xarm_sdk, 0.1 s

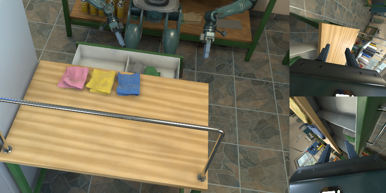R 359 -166 831, 70 49 -52, -64 10 -76, 46. L 509 300 957, 76 -1 -65, 65 -1 76, 49. Base. Camera 1800 25 2210, -61 -1 -79, -11 99 7
right.set_servo_cartesian([358.5, -166.4, 830.7, -124.2, 22.5, -69.8])
right.set_gripper_position(352)
left.set_servo_cartesian([508.7, 299.8, 957.0, 130.7, 0.1, 89.2])
left.set_gripper_position(382)
base.move(0.0, 0.0, 0.0)

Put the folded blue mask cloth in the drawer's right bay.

right.set_servo_cartesian([389.4, -154.8, 842.0, -126.6, 23.8, -74.8])
left.set_servo_cartesian([508.9, 299.9, 956.9, 130.7, 0.1, 89.1])
base.move(0.1, 0.0, 0.0)
